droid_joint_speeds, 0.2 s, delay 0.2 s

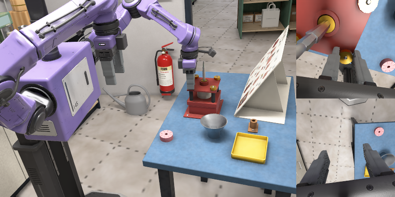R joints 154 45 71 110 95 128 -163, 340 -152 368, 0 0 -100, 0 100 0, 66. L joints 134 40 45 101 -34 -87 -111, 510 215 142, 0 0 -100, 1 -100 0, 25. Torso joints 668. Base. Camera 634 -855 710, -24 83 -50, 97 22 -11

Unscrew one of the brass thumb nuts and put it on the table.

[0.00, 0.00, 0.00, -0.01, 0.00, 0.00, 0.00, 0.30, 0.27, -0.32, -0.42, 0.00, 0.30, 0.32, 1.70, 1.00, -0.001, 0.000, 0.000, 0.00]
